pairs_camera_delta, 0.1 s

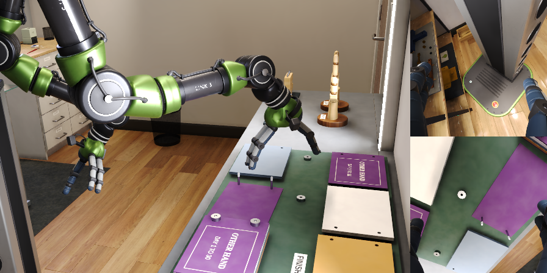R 190 52 1129, 7 92 38, -96 17 -23, 126, tips 0 -87 138, 12 86 139, -12 86 139. L -345 143 1293, -19 91 -37, -71 13 69, 126, tips 0 75 145, 12 -74 147, -12 -74 147. Base. Camera 612, -4 -93 -37

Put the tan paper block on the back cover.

R: position x=+21 y=+33 z=-52 rotation rx=+0.1 ry=+6.7 rz=+2.2 thumb thumb_x=+0 thumb_y=+0 thumb_z=+0 index index_x=+0 index_y=+0 index_z=+0 middle middle_x=+0 middle_y=+0 middle_z=+0 | L: position x=+0 y=+0 z=+0 | base forward=+0 left=+0 turn_left=+0.0
